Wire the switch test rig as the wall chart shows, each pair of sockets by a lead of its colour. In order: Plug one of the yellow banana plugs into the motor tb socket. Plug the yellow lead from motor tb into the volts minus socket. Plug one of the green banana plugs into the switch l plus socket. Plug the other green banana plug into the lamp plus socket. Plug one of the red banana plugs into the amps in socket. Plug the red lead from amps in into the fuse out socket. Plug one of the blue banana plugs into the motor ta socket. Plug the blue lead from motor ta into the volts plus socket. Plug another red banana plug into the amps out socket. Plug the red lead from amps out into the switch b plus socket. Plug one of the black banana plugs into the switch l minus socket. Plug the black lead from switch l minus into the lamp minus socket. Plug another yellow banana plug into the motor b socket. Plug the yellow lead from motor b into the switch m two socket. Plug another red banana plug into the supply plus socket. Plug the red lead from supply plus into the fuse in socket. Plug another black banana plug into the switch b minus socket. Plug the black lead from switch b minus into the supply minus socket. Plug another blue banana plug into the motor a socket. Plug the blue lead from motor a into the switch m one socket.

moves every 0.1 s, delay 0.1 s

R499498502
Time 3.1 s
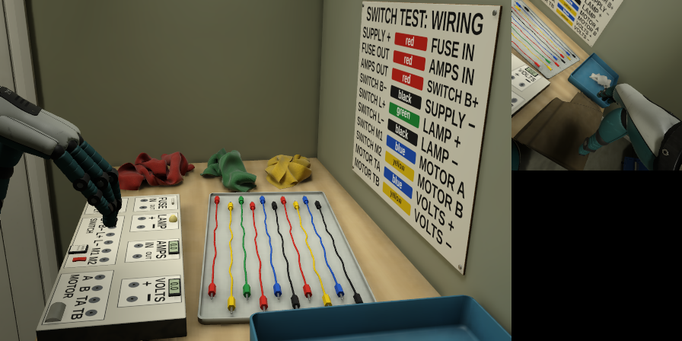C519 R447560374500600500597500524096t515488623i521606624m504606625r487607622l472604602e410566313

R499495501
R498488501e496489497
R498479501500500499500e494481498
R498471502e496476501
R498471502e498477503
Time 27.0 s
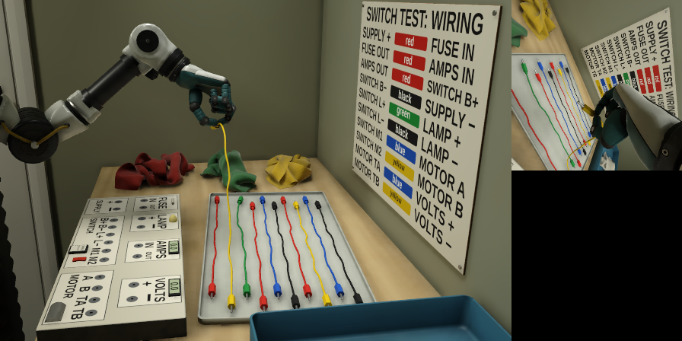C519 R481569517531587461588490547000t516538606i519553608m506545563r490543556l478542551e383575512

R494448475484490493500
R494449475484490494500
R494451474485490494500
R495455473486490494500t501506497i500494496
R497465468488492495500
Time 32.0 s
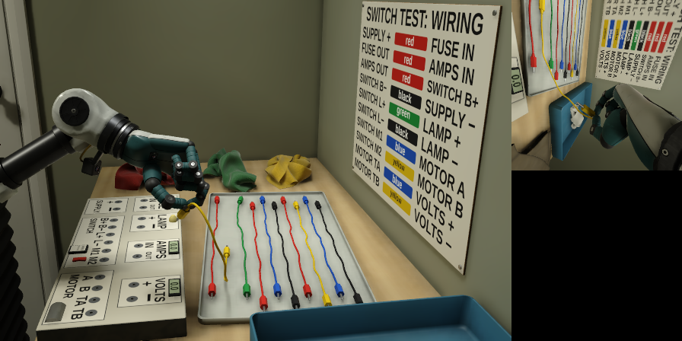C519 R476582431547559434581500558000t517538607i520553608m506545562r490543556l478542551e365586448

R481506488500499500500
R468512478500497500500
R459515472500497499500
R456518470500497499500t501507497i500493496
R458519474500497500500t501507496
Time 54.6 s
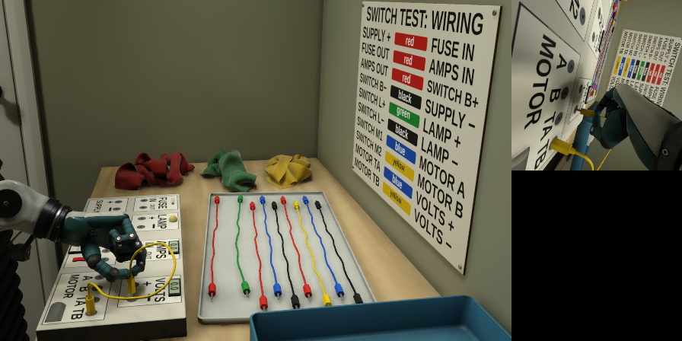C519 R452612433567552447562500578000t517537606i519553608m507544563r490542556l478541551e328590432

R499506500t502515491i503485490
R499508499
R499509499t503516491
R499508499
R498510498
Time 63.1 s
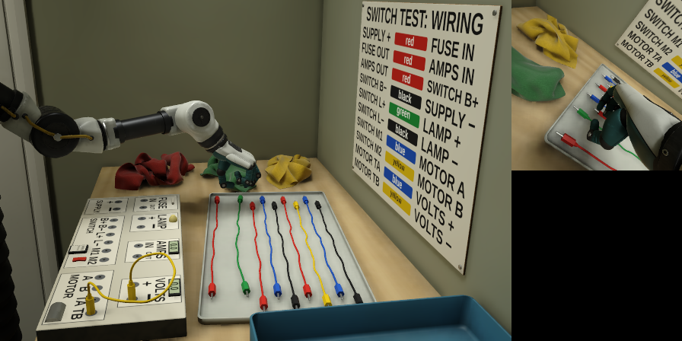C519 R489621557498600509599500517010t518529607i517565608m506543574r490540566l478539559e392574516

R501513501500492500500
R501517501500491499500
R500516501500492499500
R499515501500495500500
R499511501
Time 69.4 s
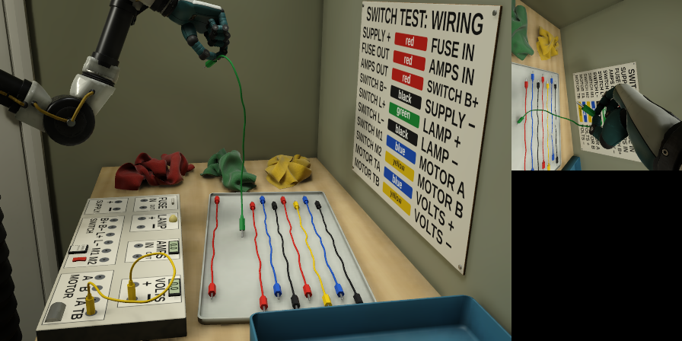C519 R481538519549581468564491576000t518538606i519553608m506545563r490543556l478542551e405566504

R506510451496497496500
R506510452496496497500
R508513455496496497500
R511516462497497497500i501494497m500500499
R515523469498497498500t500505498
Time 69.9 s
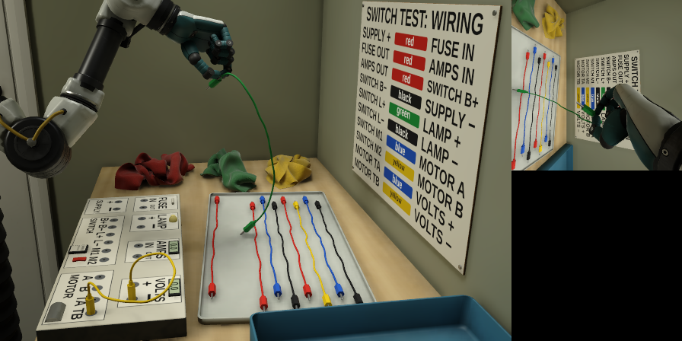C519 R486544495556576466559493580000t518538606i519553608m506545563r490543556l478542551e405569464

R518527476498497498500
R522533484498498498500t501507497i501494496
R527538490498498498500t501506498i501495497
R529542494498498498500t501507497i501493496
R530542495498498497500t501508496i501492495
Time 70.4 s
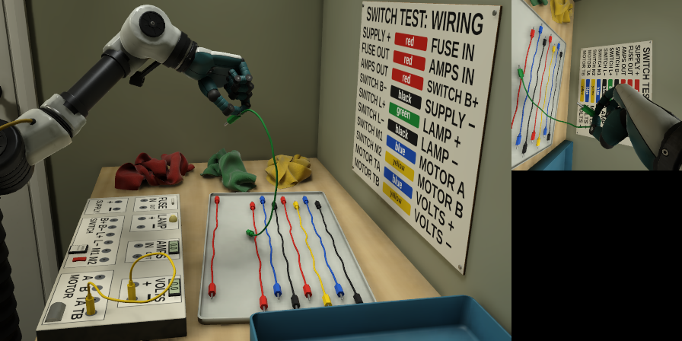C519 R496560483559573465556494583000t518538606i520553608m506545562r490543556l478542551e398567445

R529542496498498498500t501509495i501491494
R526538496498499498500t501511494i499490493
R520529497t502512493i500489493
R512518499499499498500t502512493
R506507500i502488492
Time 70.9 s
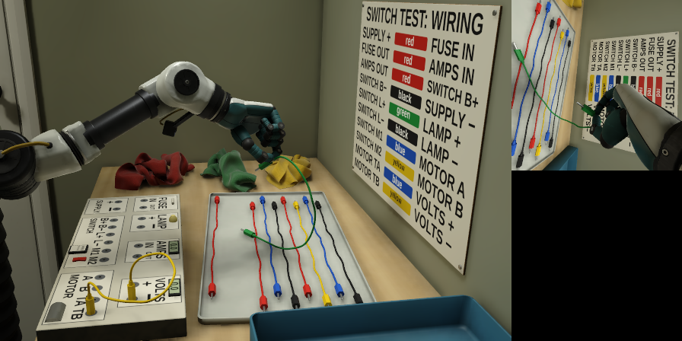C519 R510580480562570465554495584000t518538606i520552608m506545562r490543556l478542551e398572454

Rt501509496i502492495r499500499
Rt501506497i501494496l500500499
hold
hold
hold
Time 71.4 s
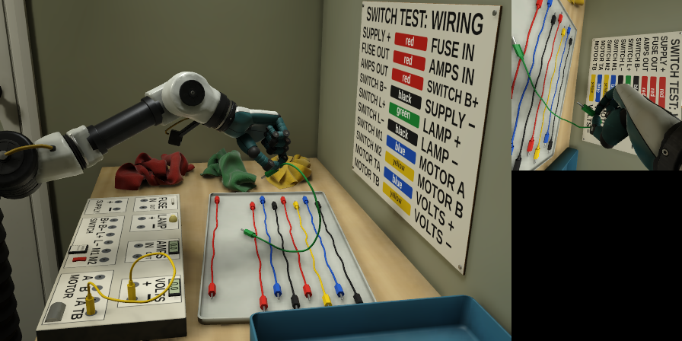C519 R512582480563569465553495585000t517538606i519552608m506545562r489543556l478542551e398573456

hold
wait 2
B497502500
B490509500
B480519500
R494493501 B470527499
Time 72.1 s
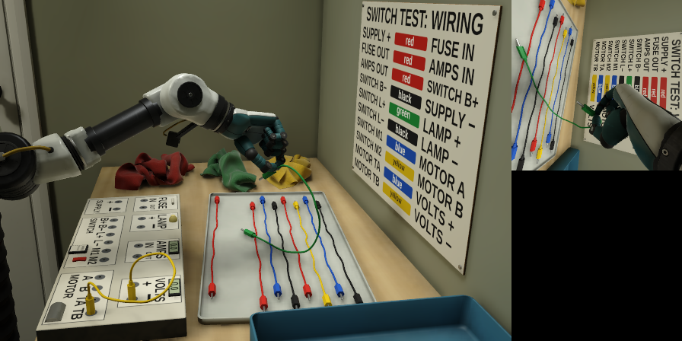C519 R508583481562570465553495585000t517538606i519552608m506545562r489543556l478542550e392573456

R493492502 B463533499
B460536499
B461536499
B466531499
B473525499
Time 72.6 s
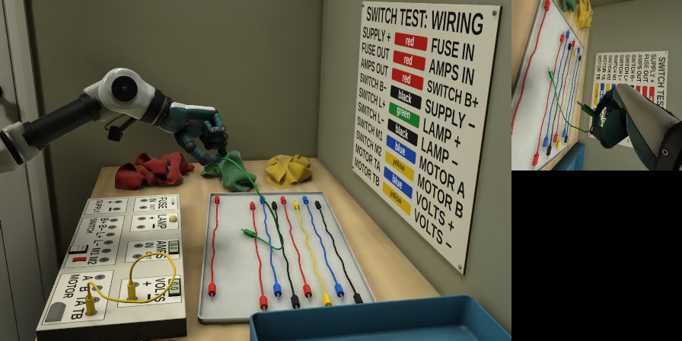C519 R481581485563569465553494584000t517538606i519552608m506545562r489543556l478542550e370573460

B482517500
B492507500
hold
hold
hold
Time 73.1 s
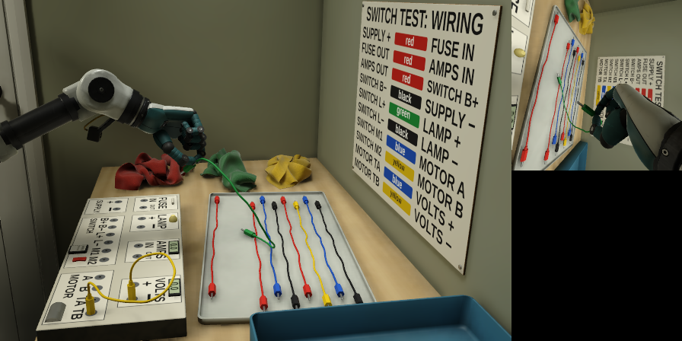C519 R474582486563569465554495584000t517538606i519552608m506545562r489543556l478542550e359573462

hold
hold
hold
hold
hold
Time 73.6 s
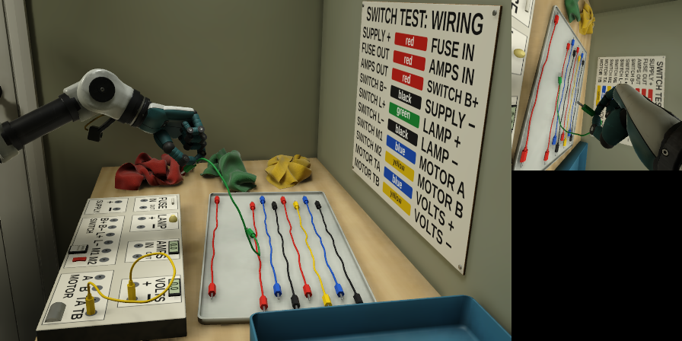C519 R473582486563569465554495584000t517538606i519552608m506545562r489543556l478542550e359573462

hold
hold
hold
hold
R488502501499499499500
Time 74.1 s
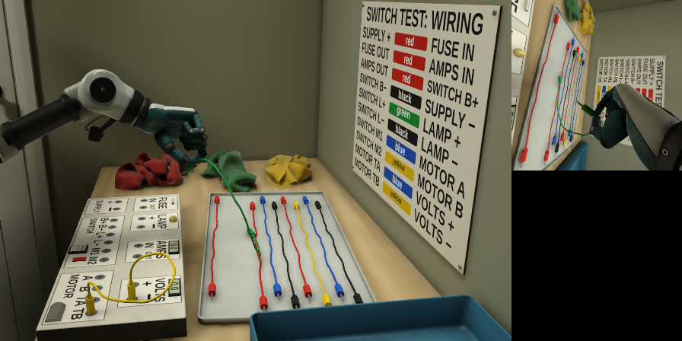C519 R473582486563569465553495584000t517538606i519552608m506545562r489543556l478542550e359573462

R476506503498498498500
R461512504496497497500
R452515505495496496500
R448518506495495495500
R448521507495495495500t501508496i502492495
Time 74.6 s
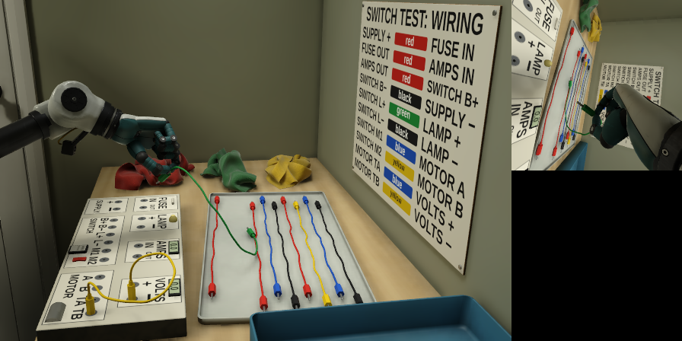C519 R458587487568564464549497587000t517538606i519552608m506545562r489543556l478542550e348577452

R455525506495496497500t501509495i502491494
R464529505497497498500t501510495i501490494
R476532504t501511494i500489493
R484533503t501508496i500492495r500501500
R490526503499500500500t501506497i500494496
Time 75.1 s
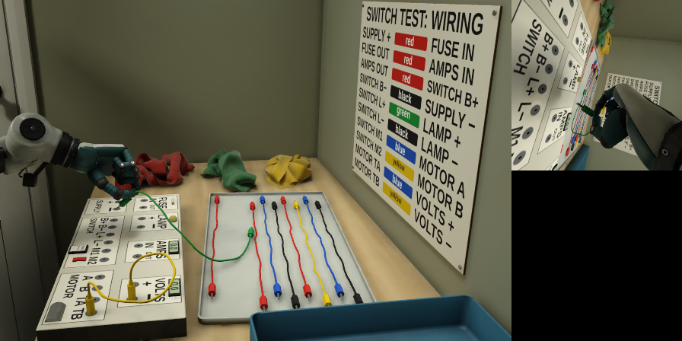C519 R440602490572559464545499590000t517538607i520552609m506545562r489543556l478542550e330582443

R494517502
R497507501
hold
R499499501
R499499501
hold
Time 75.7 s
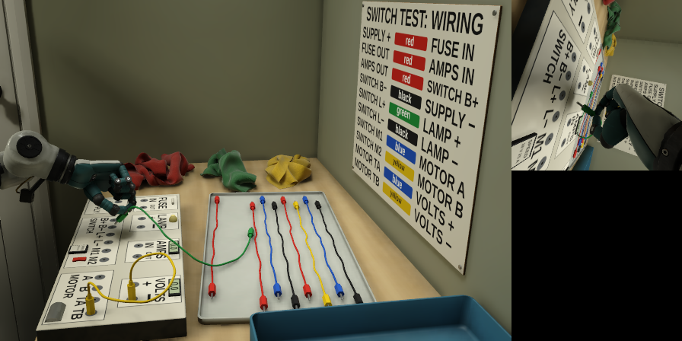C519 R438608490572559464545500589000t517538607i519552609m506545562r490543556l478542550e325586446

hold
hold
R500499500
hold
hold
R500498501
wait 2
R495502503498500495500
R491506505496500490500
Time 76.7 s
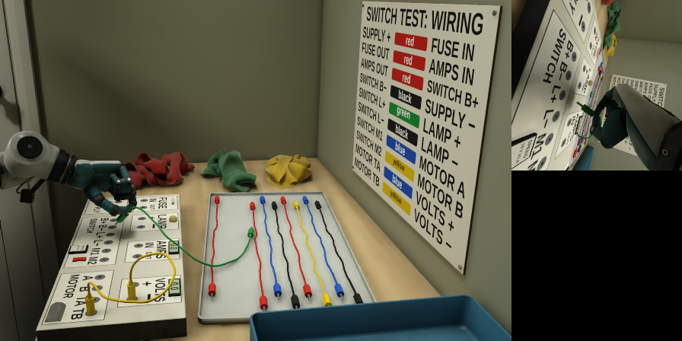C519 R438608490573558464545500589000t517538607i519552609m506545562r490543556l478542550e325586446

R488509505495500489500i501493496
R490508505495500491500i501494496
R494507504497500494500
R498506502
R500504501
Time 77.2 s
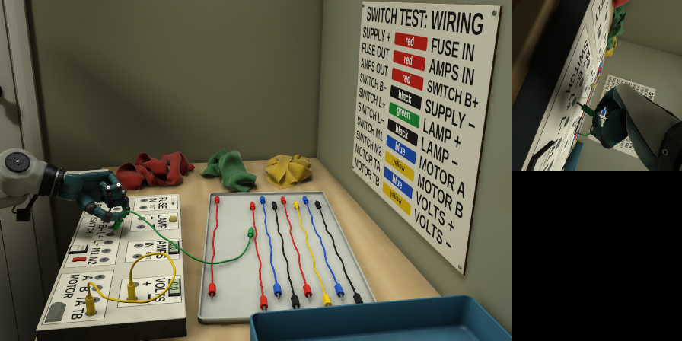C519 R434612492580545460545499589000t517538607i519552609m506545562r490543556l478542550e317591451

R499503501
R498502501i501493496
R497501502t502508496i502492495
R496497503500500501500t501506497i501494496
R494496503500500502500
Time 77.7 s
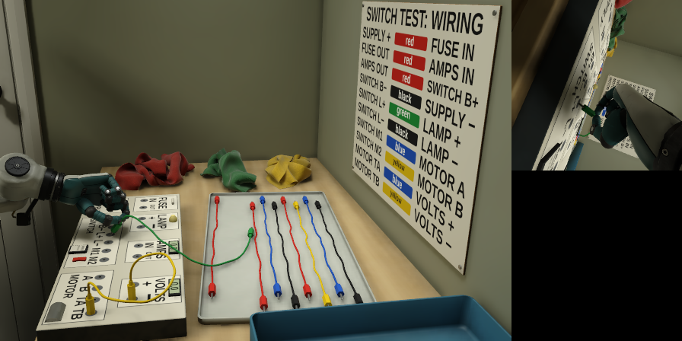C519 R434614492580545460545499589000t517538607i520552609m506545562r490543556l478542550e316591452

R493496503501500503500
R493496503501500503500
R493497504501500502500t502508496i502492496
R493498504501500502500t502507496i502493496
R493499504501500503500t502508495i501491494
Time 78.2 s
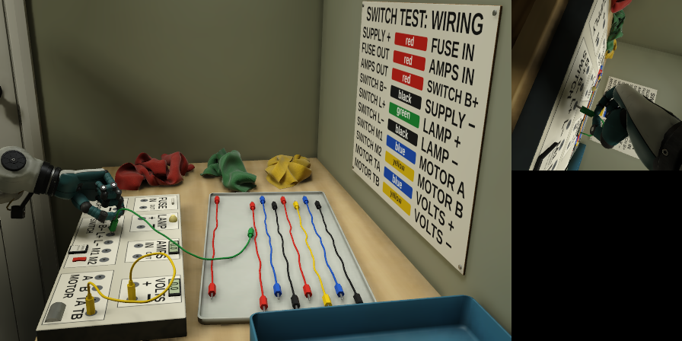C519 R431612493578548461545500590000t517538607i521553610m506545562r490543556l478542550e315591452

R492500503501500503500t502510495i500490493
R492502502501500503500t501511494i498489492
R493502502501500503500t502511494i499488491
R496500502t504512493i503487491
hold
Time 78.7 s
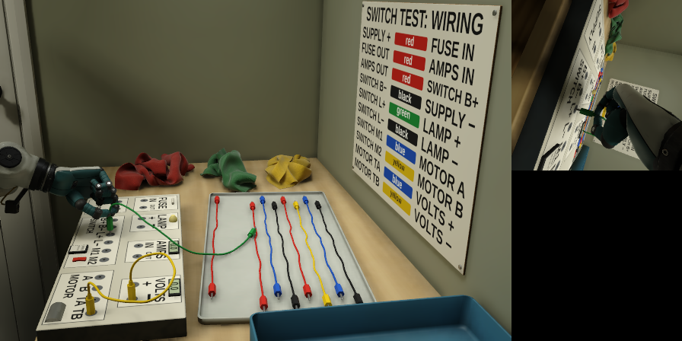C519 R427612495576552462544500590000t515539606i519553609m506545562r490543556l478542550e313591451

hold
hold
hold
R500503500t504515492i503485489
R499506499t504515491
R499509498i503484488
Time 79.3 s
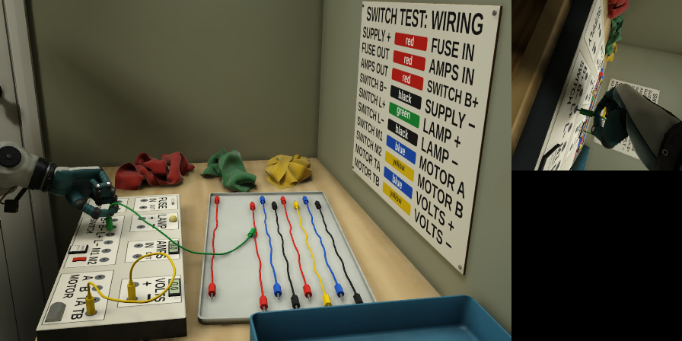C519 R427612495576553462544500590000t515539606i519553609m506545562r490543556l478542550e313592451

R500508498
R499510498
R499511498
R499512498
R499513497
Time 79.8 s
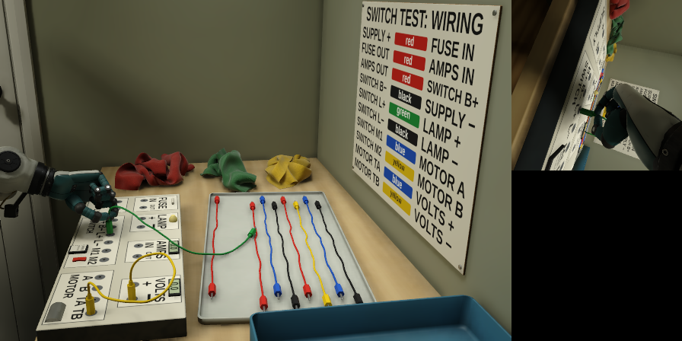C519 R427614494577552463544499590000t514539605i519553609m506545562r490543556l478542550e313592451

R499509498
hold
hold
R500503499500501501500t505513493i503486490m500500501r500499501l500500501
R501499500500500500500t504504498i501496494m500499505r500498503
R501498500t503494501i499508498m500498508r500499505l501498504
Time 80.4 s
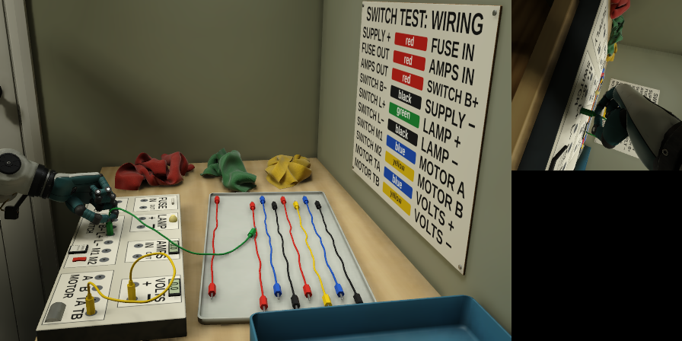C519 R427615494577552463544499590000t514539605i519553609m507544564r490542557l477542551e312592451

R499497501t503490501i499512499m500499506r500499506l501498505
R493493504t502489502i498512501
R487488508t501493501i499506501m500500502
R482481510t500498500m500500504r500500502l501500502
R480474511i500499500r500500502
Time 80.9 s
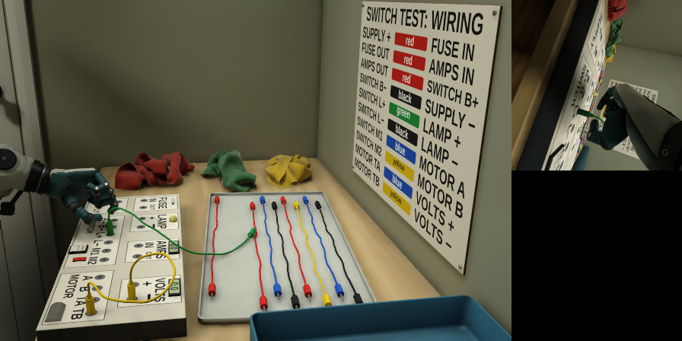C519 R424612496577552463544499590011t518528607i517566608m507543571r490541563l478540556e311592451

R482464509r500500502
R487456507501501500500l500500502
R496454503503504501500r500499501
R504458499505507502500
R510464494508511503500r500499501
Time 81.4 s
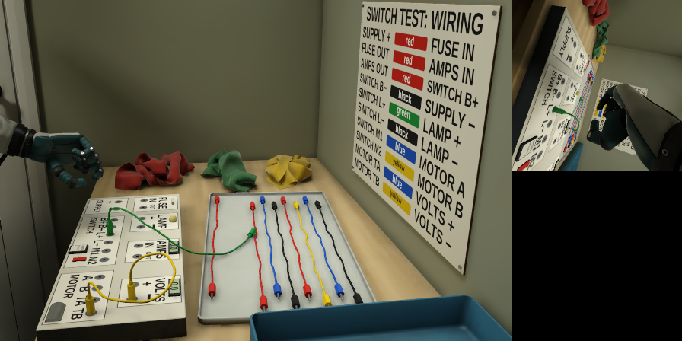C519 R419592498575554462548496588010t517529606i517565608m507543574r490541565l478539559e314590449

R514469492510513504500
R516472491510514505500
R515474492509513504500
R511480494508510503500
R507487496505507502500
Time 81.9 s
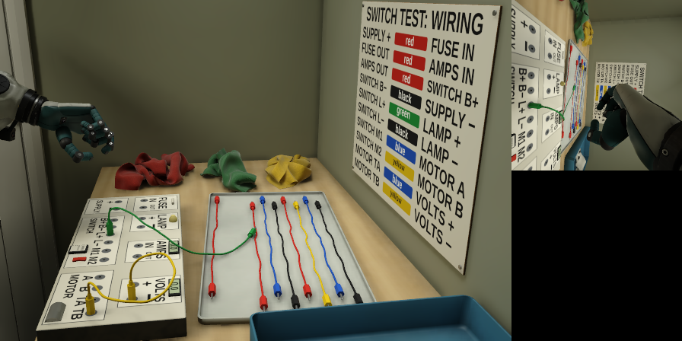C519 R425580494563565457565487575010t517529606i517565608m507543574r490540566l478539559e327586448

R503493498
hold
R499498502500500500500
hold
hold
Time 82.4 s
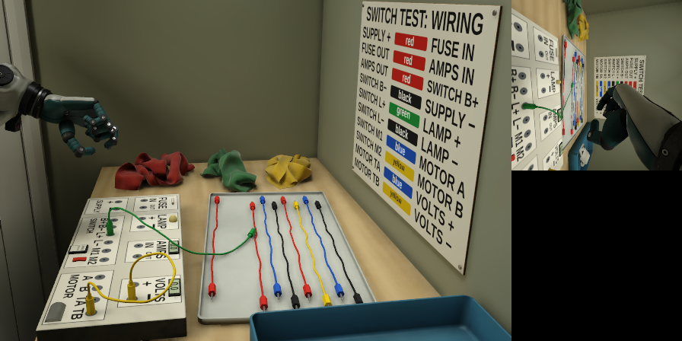C519 R426578493560568457568486572010t517529606i517565608m507543574r490540566l478539559e331584447

R500499501 B502497504
B510487516
B519475532
B527465544
B531461550
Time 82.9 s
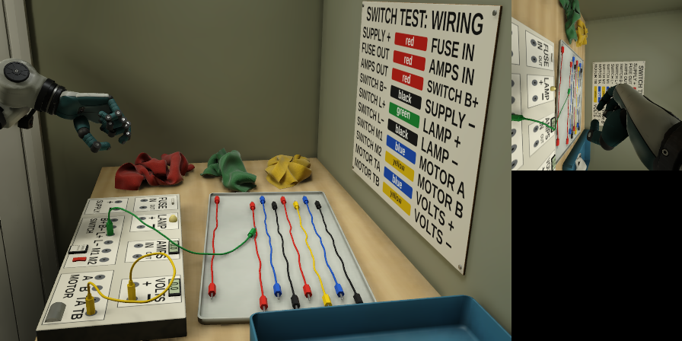C519 R435577500563567461563486576010t517529606i517565608m507543574r490540566l478539559e341584447

B530463548
B524470539
B515481525
hold
hold
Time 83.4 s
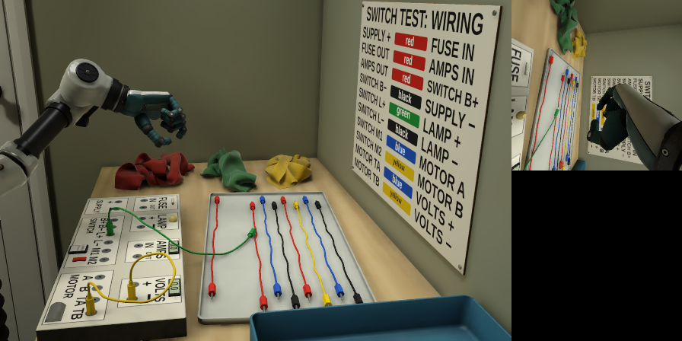C519 R459579517567568470552486584010t517529606i517565608m507543574r490540566l478539559e373585453

hold
hold
hold
hold
hold
